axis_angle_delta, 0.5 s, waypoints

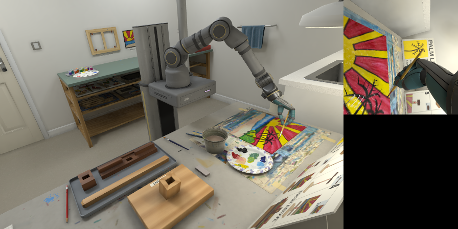R 557 213 69, 22 -41 -88, 88 48 0, 0, tips 13 35 105, 17 45 105, 3 46 106. Base. Camera 895 -626 551, -74 50 -45, 59 80 -10

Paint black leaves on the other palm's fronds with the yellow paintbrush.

position: -3.4 -11.7 1.3; rotation: 0.01 -0.01 -1.00 9.6; gripper: 0.1; thumb: -0.1 0.5 -0.2; index: 0.0 -0.1 0.0; middle: 0.1 -0.5 -0.3
base: 0.0 0.0 0.0
